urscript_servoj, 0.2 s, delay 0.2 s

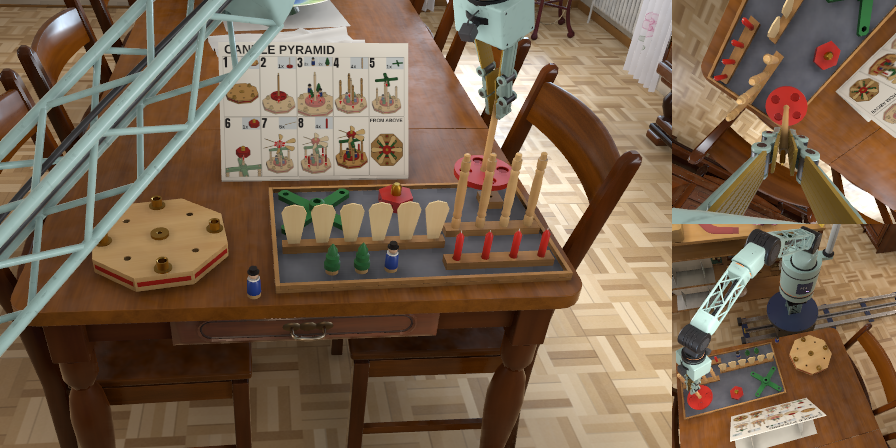R joints 45 55 49 -5 57 17, 817 -814 1001, 17 -27 -95, 86 51 1, 14. Torso joints 33. Base. Camera -358 -345 1544, 82 -11 -57, -11 -99 4
servoj([0.7807, 0.9624, 0.8596, -0.0838, 1.0021, 0.2890])
rq_move(235)
set_torso([0.033])
set_base([0.000, 0.000, 0.0000])

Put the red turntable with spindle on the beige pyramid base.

servoj([0.7002, 0.7842, 1.1763, -0.1207, 0.8735, 0.3782])
rq_move(255)
set_base([0.000, 0.000, 0.0002])
